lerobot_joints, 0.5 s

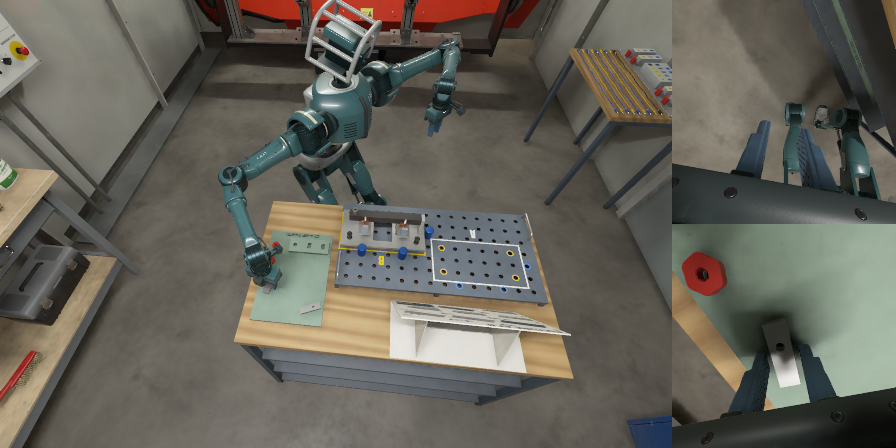R joints 108 104 -116 80 -93 81 -133, 264 -667 843, 0 0 -100, 94 35 0, 33. L joints 119 58 -100 125 -69 94 59, 349 214 1028, 0 0 -100, -14 -99 0, 30. Torso joints 349. Base. Camera 792 -849 1915, -40 41 -82, 74 67 -3
{"right_j1.pos": 108.4, "right_j2.pos": 104.1, "right_j3.pos": -115.9, "right_j4.pos": 80.2, "right_j5.pos": -93.1, "right_j6.pos": 81.2, "right_j7.pos": -133.1, "right_grip.pos": 30, "left_j1.pos": 118.9, "left_j2.pos": 57.6, "left_j3.pos": -99.5, "left_j4.pos": 124.6, "left_j5.pos": -69.1, "left_j6.pos": 93.8, "left_j7.pos": 58.5, "left_grip.pos": 27, "t1.pos": 349.4, "forward.pos": 0.0, "left.pos": 0.0, "turn_left.pos": 0.0}

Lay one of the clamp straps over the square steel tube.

{"right_j1.pos": 110.1, "right_j2.pos": 104.6, "right_j3.pos": -115.8, "right_j4.pos": 81.1, "right_j5.pos": -94.0, "right_j6.pos": 82.7, "right_j7.pos": -131.6, "right_grip.pos": 1, "left_j1.pos": 118.9, "left_j2.pos": 57.7, "left_j3.pos": -99.5, "left_j4.pos": 124.6, "left_j5.pos": -69.1, "left_j6.pos": 93.8, "left_j7.pos": 58.5, "left_grip.pos": 27, "t1.pos": 349.0, "forward.pos": 0.0, "left.pos": 0.2, "turn_left.pos": 0.0}
